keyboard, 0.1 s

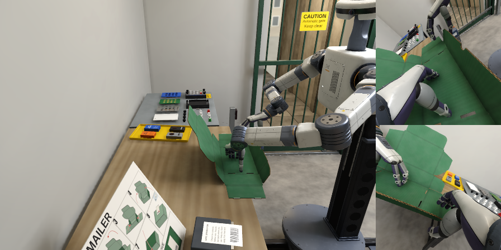R 312 633 1229, -27 93 -23, -96 -25 12, 65, tips 15 7 125, 21 87 125, 4 87 125, -13 87 122, -27 88 109. L 213 662 1013, 6 100 3, 5 3 -100, 93, tips 15 8 124, 21 -98 127, 4 -102 125, -13 -102 122, -28 -101 104. Base. Camera 1528, -1 42 91, 100 3 0

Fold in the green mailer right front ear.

R> a13 x1 L> x2
